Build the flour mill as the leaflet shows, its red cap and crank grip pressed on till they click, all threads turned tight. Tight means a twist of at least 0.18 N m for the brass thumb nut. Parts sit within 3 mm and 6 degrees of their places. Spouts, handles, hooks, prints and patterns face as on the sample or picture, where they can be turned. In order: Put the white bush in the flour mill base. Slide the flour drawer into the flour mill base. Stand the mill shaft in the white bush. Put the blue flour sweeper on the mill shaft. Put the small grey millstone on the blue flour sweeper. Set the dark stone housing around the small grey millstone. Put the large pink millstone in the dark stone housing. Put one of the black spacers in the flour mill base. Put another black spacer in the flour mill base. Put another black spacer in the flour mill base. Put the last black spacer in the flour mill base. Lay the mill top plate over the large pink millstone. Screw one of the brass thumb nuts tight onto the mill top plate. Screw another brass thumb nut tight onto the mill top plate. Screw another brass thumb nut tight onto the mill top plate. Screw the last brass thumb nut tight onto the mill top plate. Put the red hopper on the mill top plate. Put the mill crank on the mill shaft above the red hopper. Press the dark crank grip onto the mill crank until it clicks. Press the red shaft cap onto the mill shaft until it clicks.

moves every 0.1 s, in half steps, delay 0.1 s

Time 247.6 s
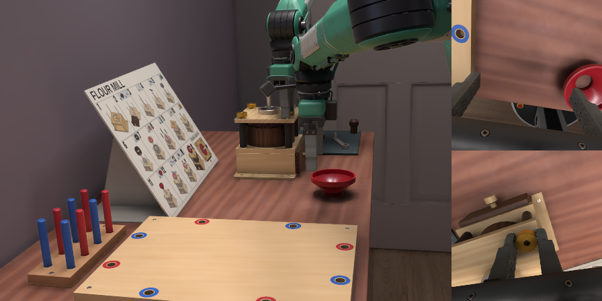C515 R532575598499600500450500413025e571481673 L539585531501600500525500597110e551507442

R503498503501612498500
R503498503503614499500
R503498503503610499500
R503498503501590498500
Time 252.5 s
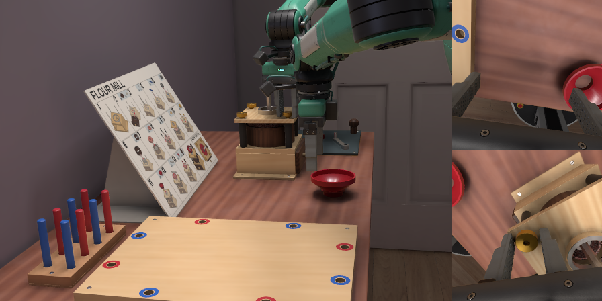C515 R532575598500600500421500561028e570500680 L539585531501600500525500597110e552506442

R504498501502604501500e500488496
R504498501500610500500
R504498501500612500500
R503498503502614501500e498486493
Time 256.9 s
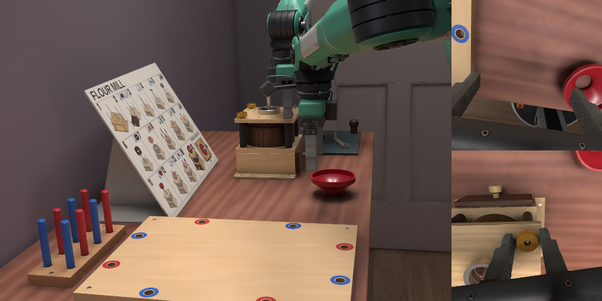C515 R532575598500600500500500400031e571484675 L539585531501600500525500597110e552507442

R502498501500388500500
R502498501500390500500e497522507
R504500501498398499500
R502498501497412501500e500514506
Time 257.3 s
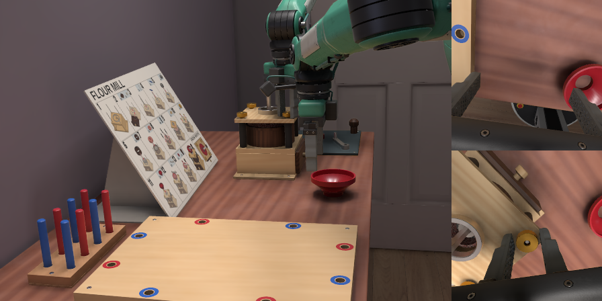C515 R532575598500600501574500433031e571488676 L539585531501600500525500597110e552507442

R502498501499434502500
R504498501500454500500
R504500501500476500500
hold
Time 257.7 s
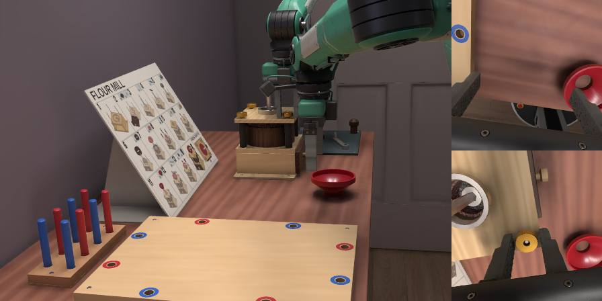C515 R532575598500600500597500477031e570491677 L539585531501600500525500597110e552507442

hold
R502498501500528500469
R502498501500558500500
R502498501500586500500e500486494
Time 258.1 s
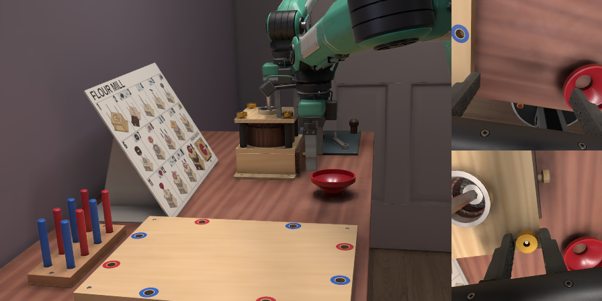C515 R532575598500600500596500473028e570491677 L539585531501600500525500597110e552507442

R502498501500604500500
R502498501500610500500
R502498501500612500500
R501498503500614500500e501478487
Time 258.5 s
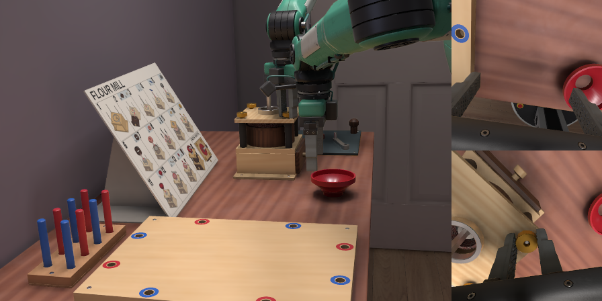C515 R532575598500600500557500418025e571487676 L539585531501600500525500597110e552507442

R501498503500610500500
R501498503500598500500
R501498503500584500500
R501498503500568500500
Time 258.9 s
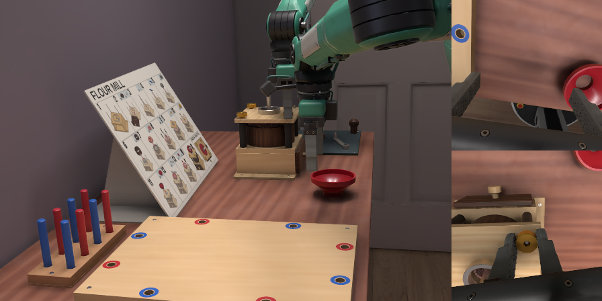C515 R532575598500600500482500402025e571483674 L539585531501600500525500597110e552507442

R501498503500556500500
R501498503500552500500
R501498503500552500500e500486489
R503498503501552498500
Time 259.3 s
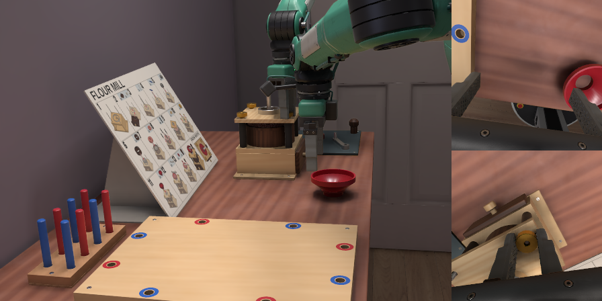C515 R532575598499600500440499420025e571481673 L539585531501600500525500597110e551507442

R503498503501552498500
R503498503501552498500
R503498503503550499500
R503498503503550499500
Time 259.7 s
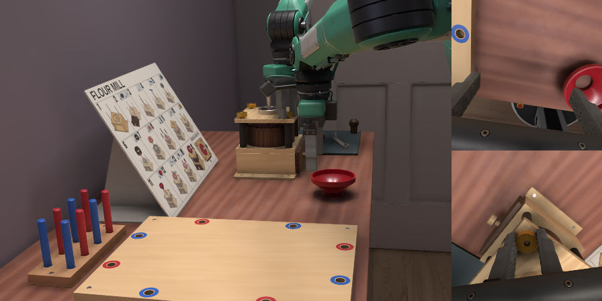C515 R532575598500600499415499448025e572477671 L539585531501600500525500597110e551507442

R503498503501552498500
R503498503500552500500
R503498503500550500500
R504498501500492500500
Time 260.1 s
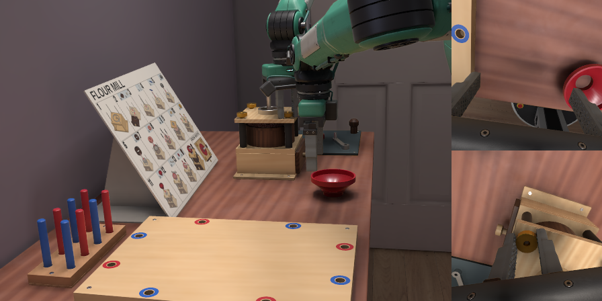C515 R532575597499600500402499482025e572475669 L539585531501600500525500597110e551507442

hold
hold
hold
hold
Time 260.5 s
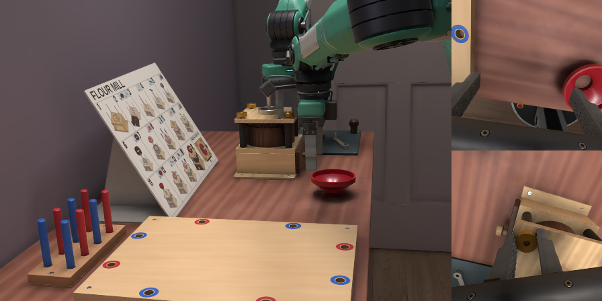C515 R532575598499600500402499479024e572475669 L539585531501600500525500597110e551507442

R504498501500498500515
hold
hold
hold
hold
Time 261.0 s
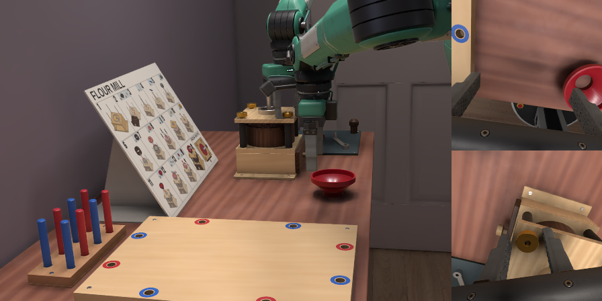C515 R532575598500600500402499478039e572475669 L539585531501600500525500597110e552507442

hold
R502488501
R501474503500498500500
R502464505500486500500
R505462509500472500500
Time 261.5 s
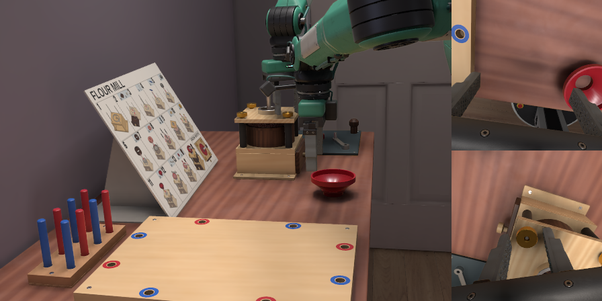C515 R532572598500600500403500477039e573474670 L539585531501600500525500597110e552507442

R509470521500454500500
R510482534500438500500
R513492548499432502500
R515496555499432502500
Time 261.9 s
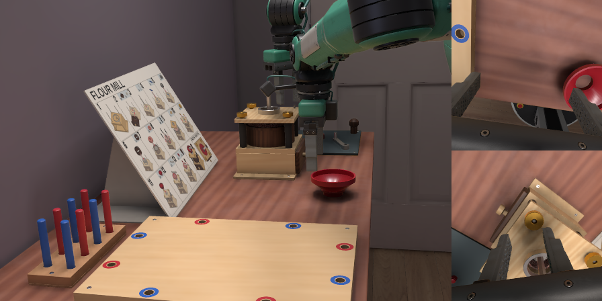C515 R533567603500600500418500443039e576474675 L539585531501600500525500597110e551507442

R519498561500430500500e528516554
R518500563500430500500e531516553
R519504566500430500500e534518554
R520506570500430500500
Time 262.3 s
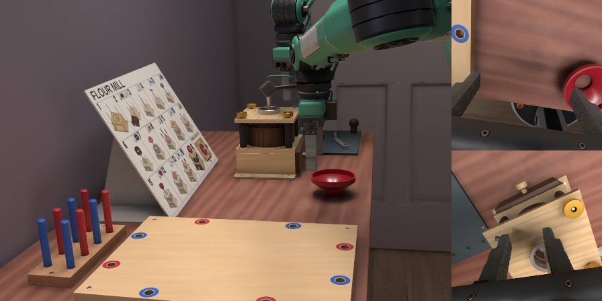C515 R536567616499600500456499410039e582477687 L539585531501600500525500597110e552506442

R521508573500430500500
R519510572500430500500
R520512575500430500500
R519512576502430501500
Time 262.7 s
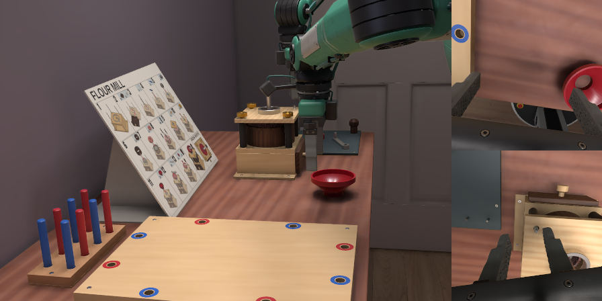C515 R540569631500600500506500400039e591482700 L539585531501600500525500597110e552507442

R522514575502430501500e550520548
R522516575500430500500e551520544
R521518577500430500500e554524543
R521520577500430500500e555528541
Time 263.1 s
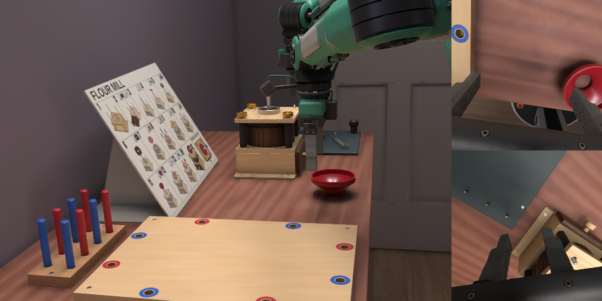C515 R544573647500600500555500416039e603487711 L539585531501600500525500597110e551506442

R520522575500432500500e553526536
R521524577500430500500e555526535
R521526577500430500500e551526529
R521526577502430501500
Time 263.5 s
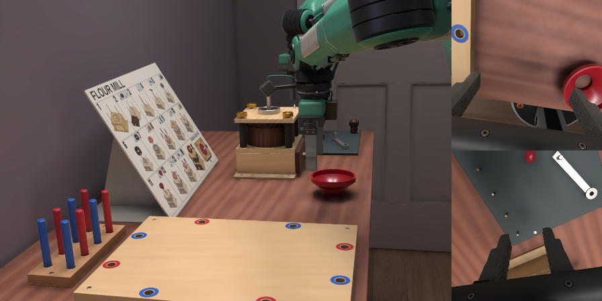C515 R548578664500600500589500454039e615493719 L539585531501600500525500597110e552507442

R520528575502430501500
R520532575500430500500
R520534575500428500500
R519536572500430500500e545540518
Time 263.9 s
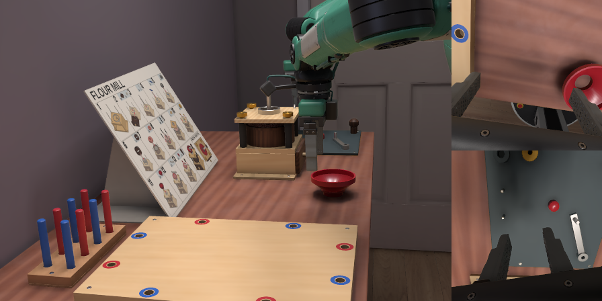C515 R552585680500600500600500503039e627499725 L540585531501600500525500597110e552507442

R519540572500430500500e540536514
R520544570500430500500
R517540560502438501500
R514536551502448501500
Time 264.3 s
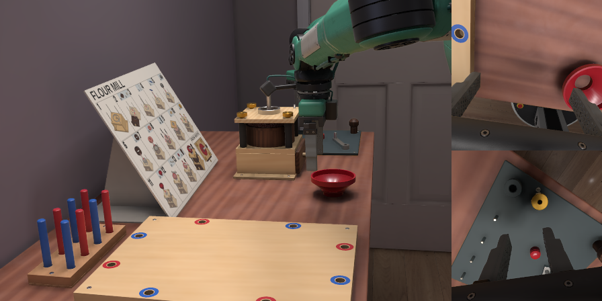C515 R556594695500600500586500552039e637506728 L539585531501600500525500597110e552507442

R510526534500462500500
R507516520500476500500
R503506508500488500500
hold
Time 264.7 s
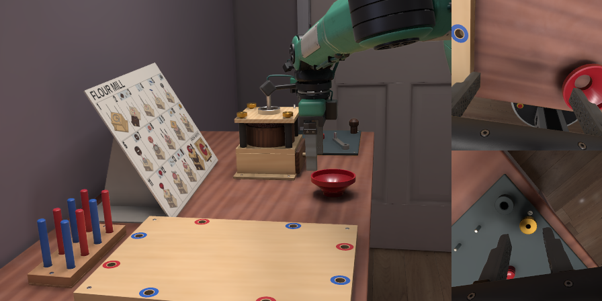C515 R558599702500600500570500571039e640508729 L539585531501600500525500597110e552507442

hold
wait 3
R501498496
R500496496
hold
